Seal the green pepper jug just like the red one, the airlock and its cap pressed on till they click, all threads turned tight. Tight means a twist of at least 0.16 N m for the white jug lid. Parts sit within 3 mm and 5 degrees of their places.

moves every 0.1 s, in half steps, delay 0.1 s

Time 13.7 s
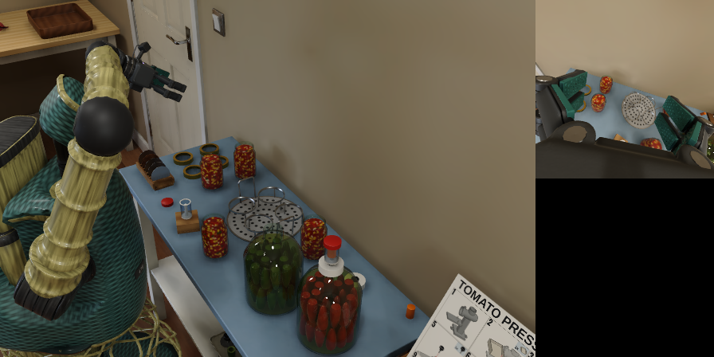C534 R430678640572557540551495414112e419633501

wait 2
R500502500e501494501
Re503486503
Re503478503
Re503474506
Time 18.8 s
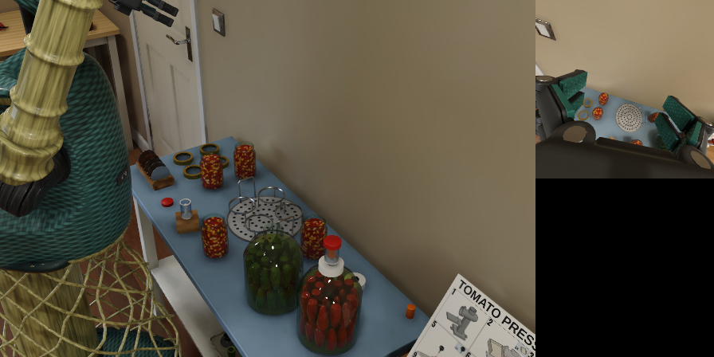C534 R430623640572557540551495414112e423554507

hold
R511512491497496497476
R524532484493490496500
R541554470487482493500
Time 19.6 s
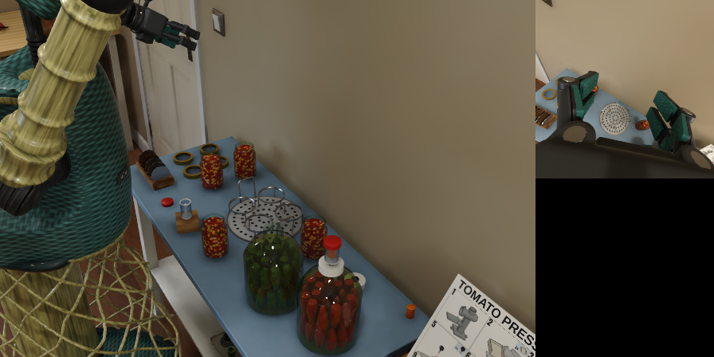C534 R446644629567557548570473434088e437564494

R563590450471462478500
R562590451470460477500
R563590450470460477500
R563588450467458474500
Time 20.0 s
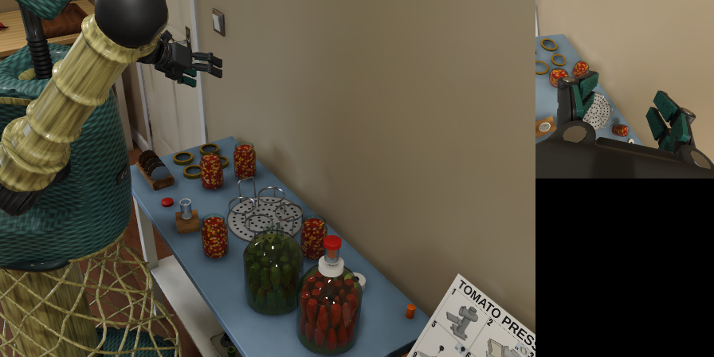C534 R460664618561557554578448466088e447575483

R563588450465458473500
R563588450464458471500
R563588450464458471500
R563590450461456472500
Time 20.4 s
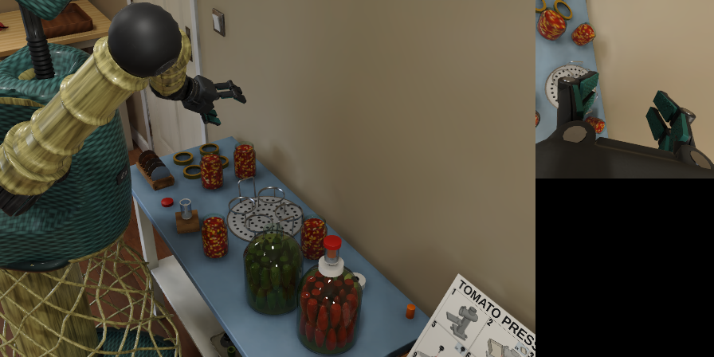C534 R474683607555560558569428508088e452582474

R565588448461456472500
R566584447459456473500
R568582445458454475500
R572578444458454475500
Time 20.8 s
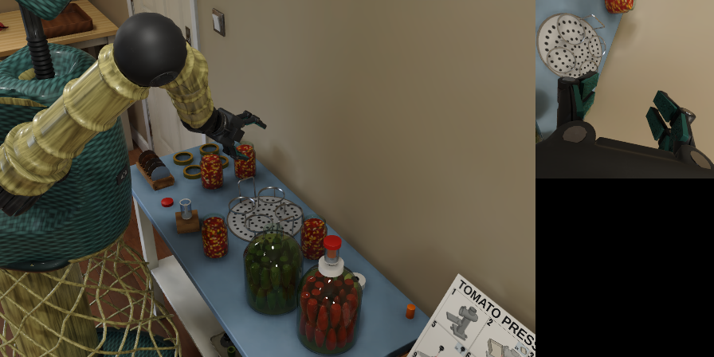C534 R489703596548566558542425551088e453584474

R576576442457454476500
R579572439455452477500
R577568438455450480500
R579562437454450485500
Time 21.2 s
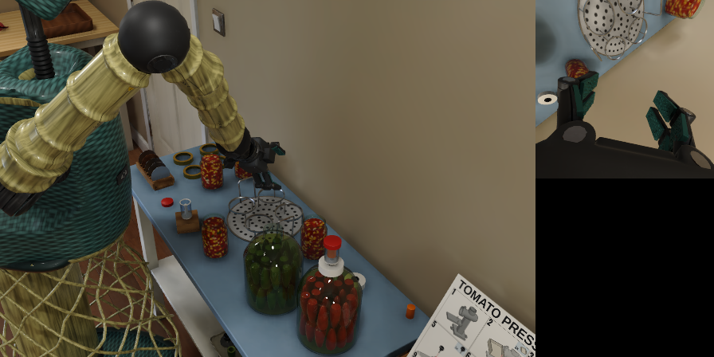C534 R506719583540576552503442582088e454581484

R583558435454452487500
R584554434456450492500
R585552432456448494500
R587550431459450497500
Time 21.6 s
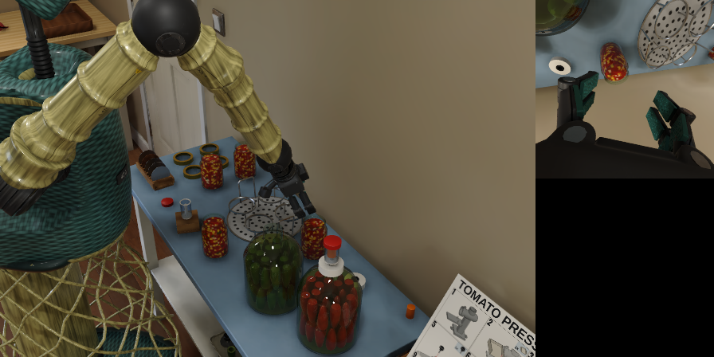C534 R525731568528588538465472589088e458582500

R585550432460450501500
R584552434462452506500
R584556436463452507500
R579566442466454510500
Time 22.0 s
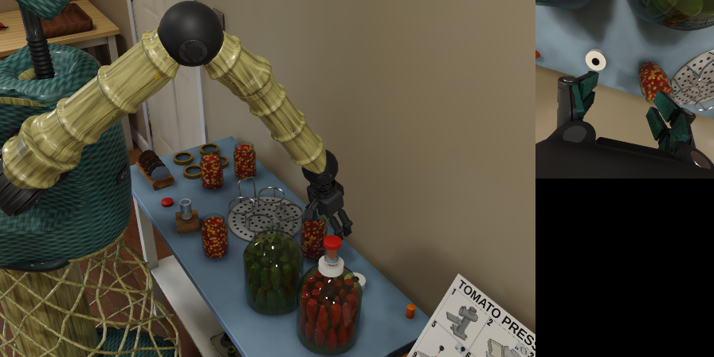C534 R544743553514597520433494574088e468594508

R570576445471458511500
R555588459473462511500
R536592473479466511500
R518578489486478506500
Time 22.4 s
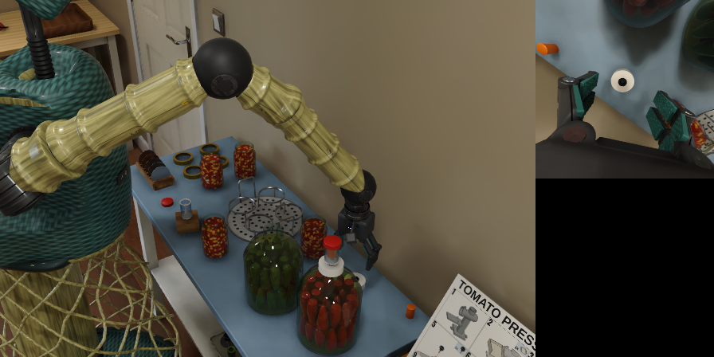C534 R556761543501600503414499551088e480614513

R504556501493490502500
R499528504
R497508503
hold
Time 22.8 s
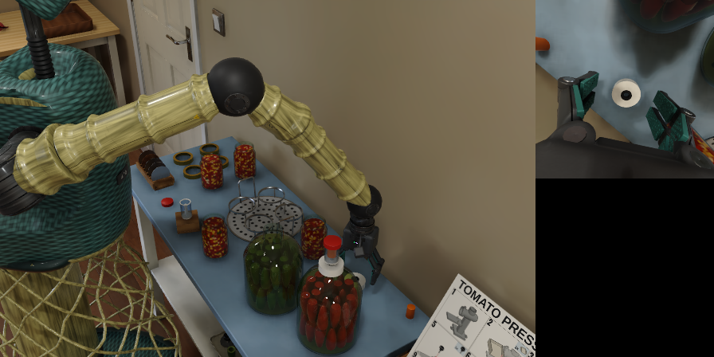C534 R557768543500600500411500546088e483620516

R497500503500500500500
R500500503
R500504508
R500510514
